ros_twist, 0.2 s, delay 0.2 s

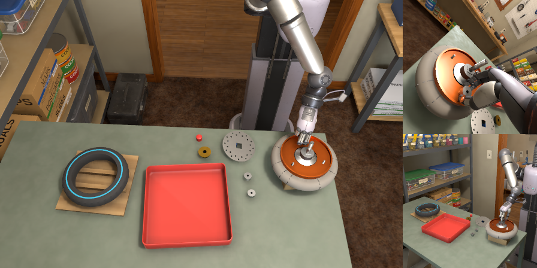R 512 -11 120, 0 0 -100, 95 -31 0, 17, tips 14 24 104, 20 54 105, 4 54 105, -9 36 47. Base. Camera 1129 -301 984, -58 -3 -81, -5 100 0

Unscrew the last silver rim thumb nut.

twist: {linear: {x: 0.003, y: -0.001, z: 0.001}, angular: {x: 0.02, y: -0.02, z: 1.92}}
gripper: {position: 0.003}
thumb: {thumb_x: 0.000, thumb_y: 0.000, thumb_z: 0.000}
index: {index_x: 0.000, index_y: 0.000, index_z: 0.000}
middle: {middle_x: 0.000, middle_y: 0.000, middle_z: 0.000}
ring: {ring_x: 0.000, ring_y: 0.000, ring_z: 0.000}
cmd_vel: {linear: {x: 0.000, y: 0.000}, angular: {z: 0.00}}
